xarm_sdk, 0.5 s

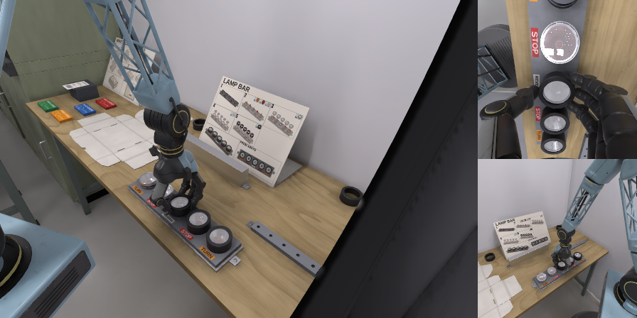R 460 -149 912, 2 -1 -100, 90 -43 2, 65, tips 0 -46 175, 30 30 178, 0 42 178, -30 30 178. Camera -55 -470 1487, 79 22 -58, 30 -95 4
arm.set_servo_cartesian([460.4, -148.8, 912.2, 178.7, -0.2, 64.5])
arm.set_gripper_position(360)
arm.move_thumb(0.0, -45.6, 175.4)
arm.move_index(30.3, 29.6, 177.6)
arm.move_middle(0.0, 42.2, 177.6)
arm.move_ring(-30.3, 29.7, 178.1)

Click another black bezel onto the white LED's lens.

arm.set_servo_cartesian([460.2, -149.5, 895.4, 178.6, -0.2, 64.5])
arm.set_gripper_position(276)
arm.move_thumb(0.0, -21.6, 170.3)
arm.move_index(30.3, 16.9, 174.4)
arm.move_middle(0.0, 29.5, 175.6)
arm.move_ring(-30.3, 16.3, 174.8)
